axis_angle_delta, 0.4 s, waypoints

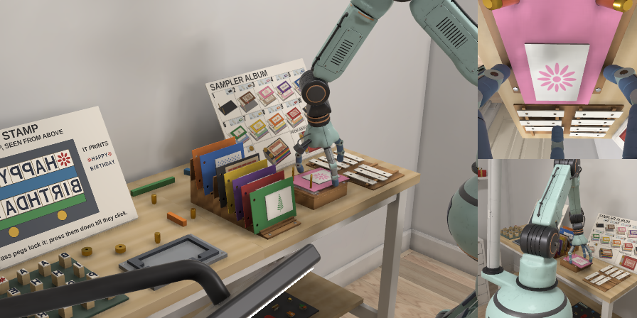R 411 56 64, -5 -25 -97, 75 -65 12, 119, tips 0 -71 147, 60 35 147, -54 31 148. Base. Camera -405 1675 821, 52 -77 -38, -82 -57 1

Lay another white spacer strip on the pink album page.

position: 0.1 0.0 0.0; gripper: 13.6; thumb: 0.0 -0.5 0.0; index: 0.6 0.3 0.0; middle: -1.2 0.7 -0.1
base: 0.0 0.0 0.0
